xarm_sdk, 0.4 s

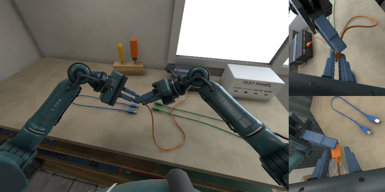R 453 102 143, -15 83 -53, 61 -34 -71, 34. L 460 128 145, 28 -74 -61, -62 35 -70, 10. Base. Head 13 42. Camera 111 18 485, 73 16 -67, 22 -98 0
right.set_servo_cartesian([452.6, 102.1, 142.8, -126.7, -27.2, 29.1])
right.set_gripper_position(262)
left.set_servo_cartesian([459.7, 128.5, 145.4, -131.1, -21.1, -141.5])
left.set_gripper_position(77)
base.move(0.0, 0.0, 0.0)
head.move(12.6, 42.0)

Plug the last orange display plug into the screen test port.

right.set_servo_cartesian([452.5, 101.6, 143.2, -126.8, -27.3, 29.1])
right.set_gripper_position(0)
left.set_gripper_position(0)
